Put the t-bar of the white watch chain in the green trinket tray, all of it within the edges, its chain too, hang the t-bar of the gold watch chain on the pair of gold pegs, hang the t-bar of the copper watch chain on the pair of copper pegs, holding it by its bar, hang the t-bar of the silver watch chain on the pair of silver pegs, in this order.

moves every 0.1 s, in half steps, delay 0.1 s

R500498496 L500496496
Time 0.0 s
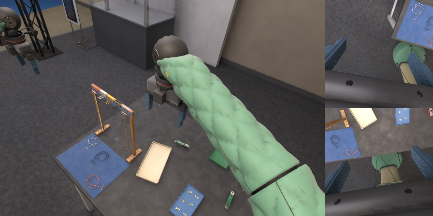C542 R509612363500600500580500440110e556577246 L356629448500600500580500440110e272601356

Re504516521
Re514532529
Re523546535
Re522550537
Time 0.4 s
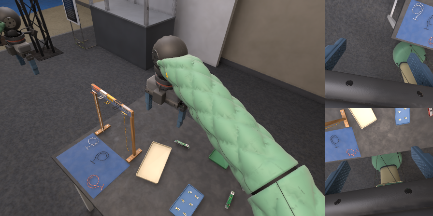C542 R508612363500600500580500440110e559581249 L356629447500600500580500440110e272601356

Re521552539
Re518550540
R497496497500500500460e515546538
R493498501500500500460e505530535
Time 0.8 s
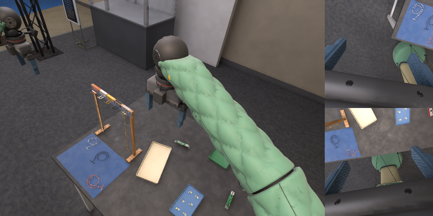C542 R509612363500600500580500440109e563591254 L356629448500600500580500440110e272601356

R485502509503500499460
R469508524504500495460
R452516539507500494477
R434520555509502495500e458494567
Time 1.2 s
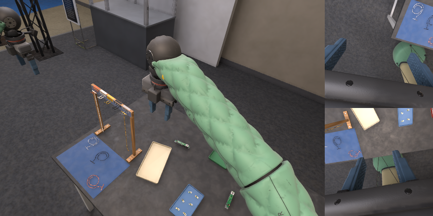C542 R502614368503600502580499440046e561591260 L356629447500600500580500440110e271601356

R424524564509502493500e448492574
R419524566510500491500e442494578
R418526568512500492500e439498581
R420524569512502492500e436498578
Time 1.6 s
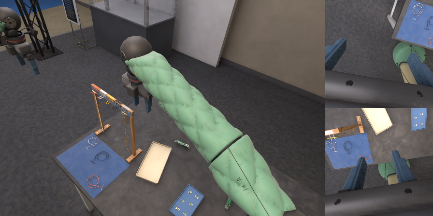C542 R486620383508599509580499439046e550589273 L356629448500600500580500440110e272601356

R420526569512502492500e431500580
R418526568512502492500e427502578
R421524567512500492500e425504578
R419524566512500492500e422506576
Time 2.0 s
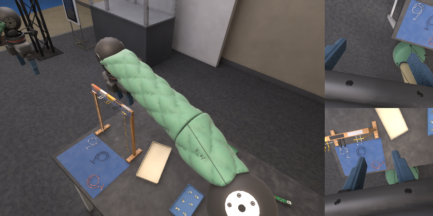C542 R467626400515597517579499439046e536587287 L356629448500600500580500440110e272601356

R420524569512502492500e415510576
R418526568512502492500e412512574
R421524567512500492500e411514572
R420524569512500492500e408524573
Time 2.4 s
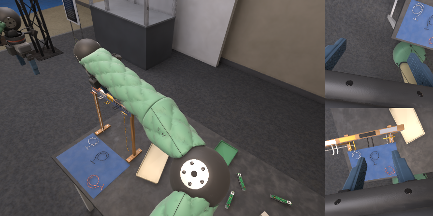C542 R451632413520595523578499438046e519588300 L356629448500600500580500440110e272601356

R421524567512502492500e409538575
R418526568512502492500e402540572
R420524569512500492500e396534566 L502496496
R426522565512500492500e397534557
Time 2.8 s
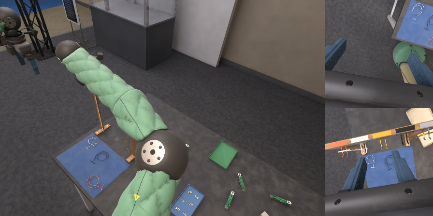C542 R434638428526592530578499437046e501592312 L356629448500600500580500440110e272601356

R428520559511500494500e397534551
R445516545510500496500
R460510534508500497500
R479504520505500498500
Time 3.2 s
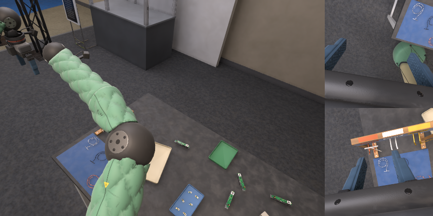C542 R422642439529589535577500437046e485596319 L356629448500600500580500440110e272601356

R487500510
R497496501503500499500
hold
hold
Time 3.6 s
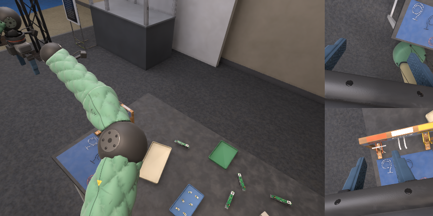C542 R420642441530588536577500437046e483597320 L356629447500600500580500440110e272601356

hold
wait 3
R500494494
hold
hold
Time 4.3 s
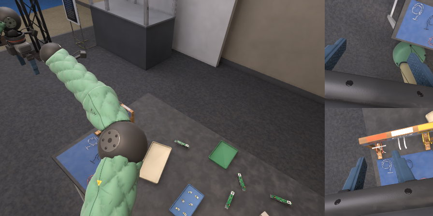C542 R420642440530588536577500437046e483596320 L356629448500600500580500440110e272601356

hold
R503502497
R504510500
R507526503
R510540508500502500500
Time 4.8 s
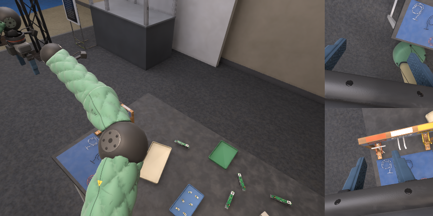C542 R421645441530588536577500437046e484598320 L356629447500600500580500440110e272601356

R513550512
R514550514
R513542512
R510526506500500500494
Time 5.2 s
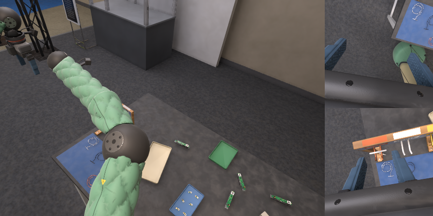C542 R423654444530588536577500436046e484603323 L356629448500600500580500440110e272601356

R507514503
R504506500
hold
R502498496
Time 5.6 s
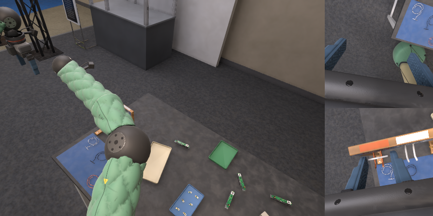C542 R424658445530588536577500436040e485605324 L356629447500600500580500440110e272601356

R502496496502500501491
hold
R502496496500500500495
hold
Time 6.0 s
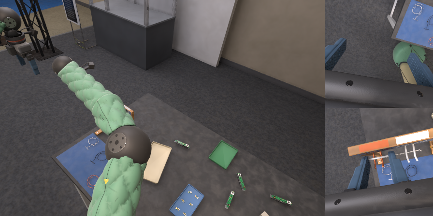C542 R424658445530588536577500436034e485605323 L356629448500600500580500440110e272601356

hold
hold
R500494496
R500492496
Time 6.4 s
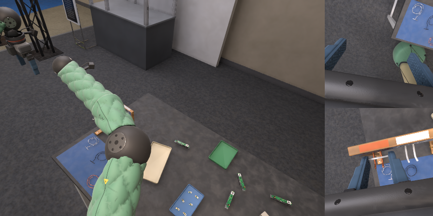C542 R424658446530588536577500436034e485605324 L356629448500600500580500440110e272601356

R500488494
R499484491
R493480484
R490480477
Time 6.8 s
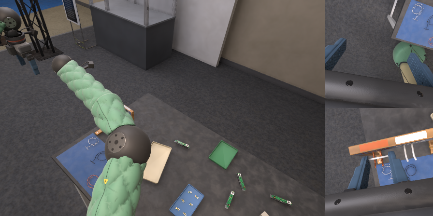C542 R424656444530588536577500436034e485603323 L356629448500600500580500440110e272601356

R489478468
R494476461
R500472452
R509470445
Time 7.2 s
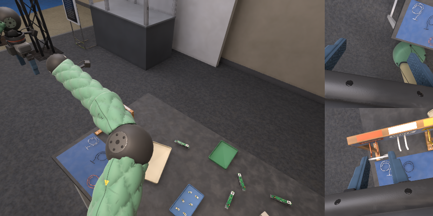C542 R422652438530588536577500436034e489598319 L356629448500600500580500440110e272601356

R517470436497500501500
R528470431
R536470426
R545470426497500501500
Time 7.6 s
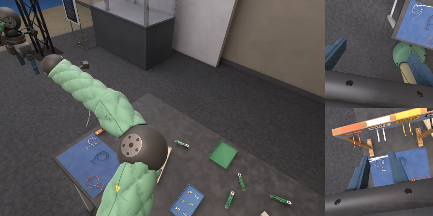C542 R426646426530588536577500436034e500592312 L356629447500600500580500440110e272601356

R559470423497500503500
R570468423497500503500e572482456
R578468426497500503500e572484451
R581466427
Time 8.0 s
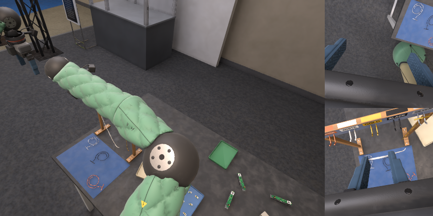C542 R439641411528589535577500437034e517586300 L356629448500600500580500440110e272601356

R582472430495500502500
R583474432495500502500
R586478438
R588480443497500503500e565506446
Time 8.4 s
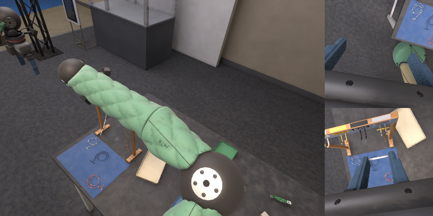C542 R456635397527591533577500437034e533585287 L356629447500600500580500440110e272601356

R593484447497498503500
R596488455497498503500
R599492464
R603494475496500500500
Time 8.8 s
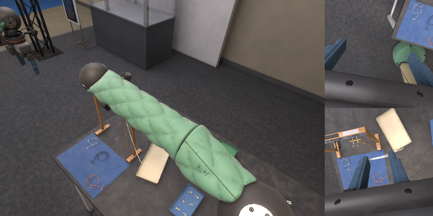C542 R476633387525592532578500438034e549587273 L356629447500600500580500440110e272601356

R600496487496500500500e542524470
R605496495497500503500e540526471
R607496502497500503500
R607498509
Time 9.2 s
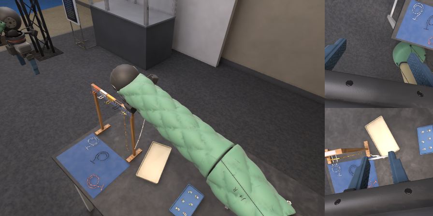C542 R498633386523593529578500438034e558592265 L356629448500600500580500440110e272601356

R606496515497500501500
R607498518
R605498519497498501500e518528499
R607496519e514526502
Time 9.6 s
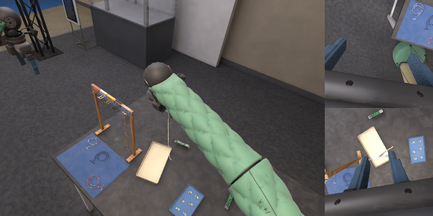C542 R520633390522594527579500438034e564598261 L356629448500600500580500440110e272601356

R607496519499498502500e512526507
R608500520499500502500
R608502520497500503500
R608506522
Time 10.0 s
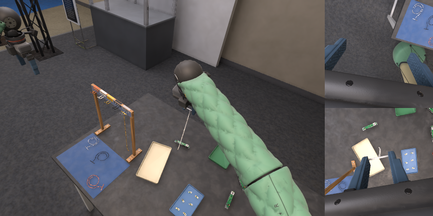C542 R542633395520595526579500439034e567603260 L356629447500600500580500440110e272601356

R604510521497500501500
R604512521
R602514520499498502500
R602518520499498502500e495528535
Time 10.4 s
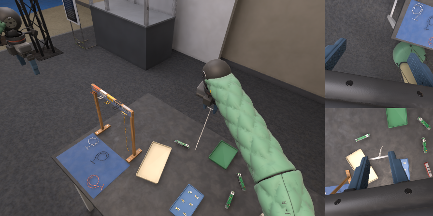C542 R564636400518596523579500439034e569608263 L356629448500600500580500440110e271602356

R603520518497500501500
R595520517
R588520516498500499500
R576518514500498500500
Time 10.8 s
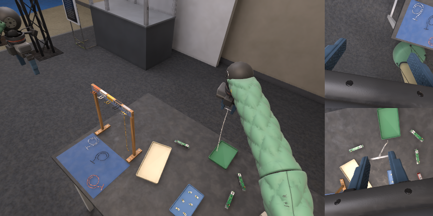C542 R587641405516596521580500440034e568613268 L356629448500600500580500440110e271602356

R563514510
R553510507500500500500
R543506506
R533504505
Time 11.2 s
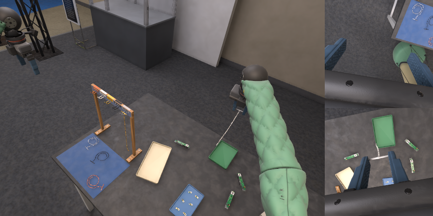C542 R598644408516596521580500440034e567616273 L356629448500600500580500440110e271602356

R521500502500500500500
R512498498
R506496496
R502496496
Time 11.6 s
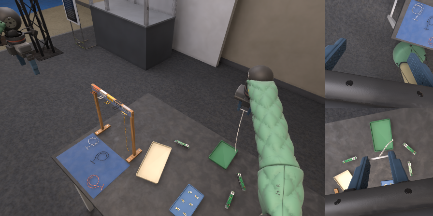C542 R602645409516597521580500440034e566617275 L356629448500600500580500440110e271602356

hold
hold
hold
hold
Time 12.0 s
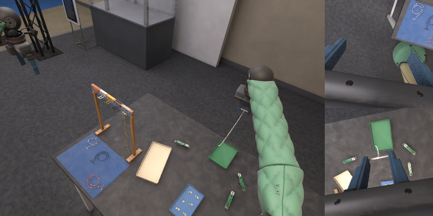C542 R602644409516597521580500440034e566617275 L356629448500600500580500440110e271602356

hold
hold
hold
hold
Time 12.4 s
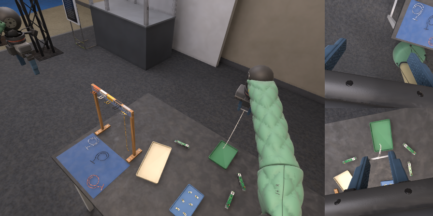C542 R602644409516597521580500440034e566617275 L356629448500600500580500440110e271602356

hold
hold
hold
hold
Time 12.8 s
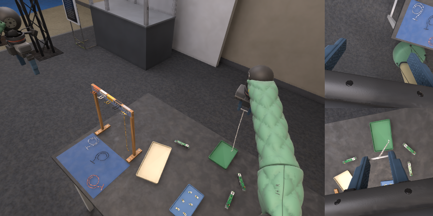C542 R602644409516597521580500440034e566617275 L356629448500600500580500440110e271602356

hold
hold
hold
hold
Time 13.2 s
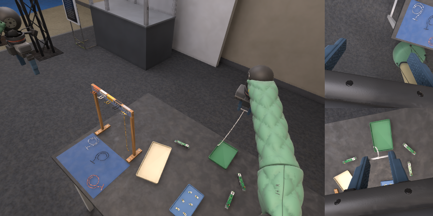C542 R602644409516597521580500440034e566617275 L356629448500600500580500440110e271602356

hold
hold
hold
hold
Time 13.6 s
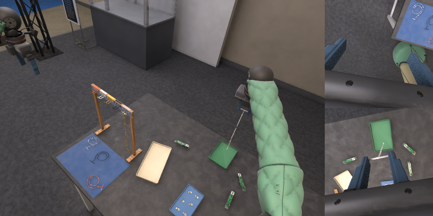C542 R602644409516597521580500440034e566617275 L356629448500600500580500440110e271602356

hold
hold
hold
hold
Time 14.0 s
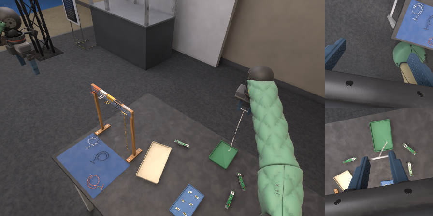C542 R602644409516597521580500440034e566617275 L356629448500600500580500440110e271602356

hold
hold
hold
hold
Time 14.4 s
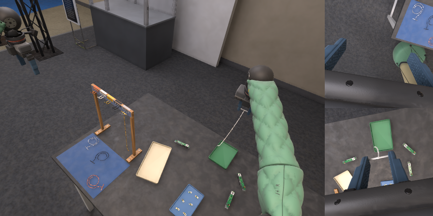C542 R602644409516597521580500440034e566617275 L356629448500600500580500440110e271602356

hold
hold
hold
hold
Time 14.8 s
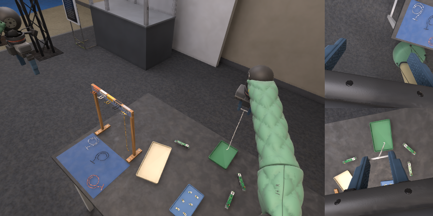C542 R602644409516597521580500440034e566617275 L356629448500600500580500440110e271602356

hold
hold
hold
hold
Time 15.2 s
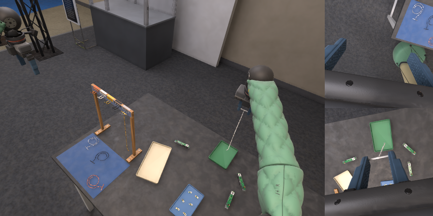C542 R602644409516597521580500440034e566617275 L356629448500600500580500440110e271602356

hold
hold
hold
hold
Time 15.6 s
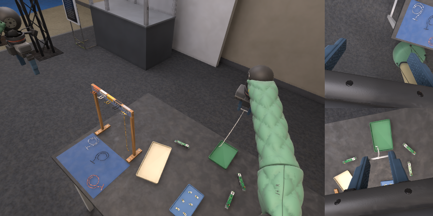C542 R602644409516597521580500440034e566617275 L356629448500600500580500440110e271602356

hold
hold
hold
hold
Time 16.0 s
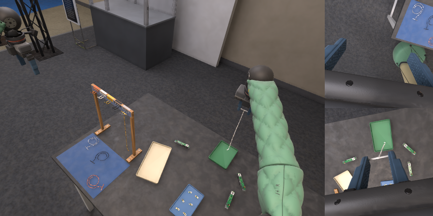C542 R602644409516597521580500440034e566617275 L356629448500600500580500440110e271602356

hold
hold
hold
hold
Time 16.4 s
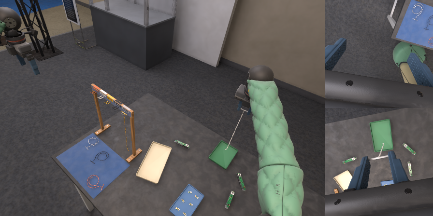C542 R602644409516597521580500440034e566617275 L356629448500600500580500440110e271602356

hold
hold
hold
hold
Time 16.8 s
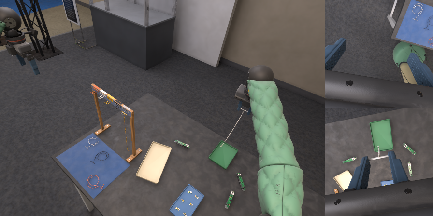C542 R602644409516597521580500440034e566617275 L356629448500600500580500440110e271602356

R500502496
R500510496
R500528494
R502546494
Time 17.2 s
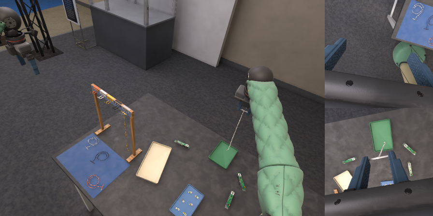C542 R602646409516597521580500440034e567618274 L356629448500600500580500440110e271602356

R503568497
R503584499
R507594505
R511600509
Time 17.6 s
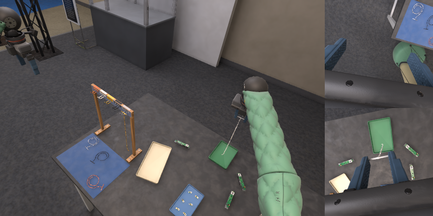C542 R602664409516597521580500440034e570626273 L356629447500600500580500440110e271602356

R513600512e495554533
R513600512e493554534
R513600512e491558537
R513598512
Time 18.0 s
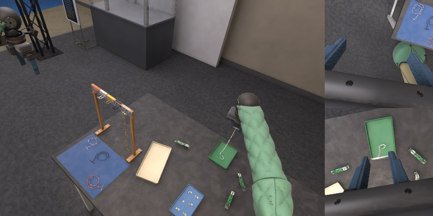C542 R605683412516597521580500440034e571636276 L356629448500600500580500440110e271602356

R513602512
R514598514
R514600514
R512598513
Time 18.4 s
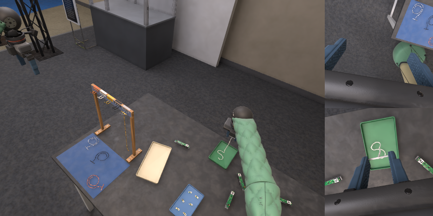C542 R608705416515597521580500440034e570647280 L356629448500600500580500440110e271602356

R513596512
R513592512
R513584512
R513574512
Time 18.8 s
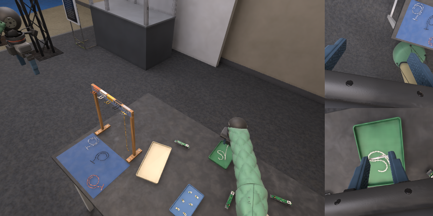C542 R611728419515597521580500440034e567659286 L356629448500600500580500440110e271602356

R511560511
R510548508
R507532503
R502518501500500500512
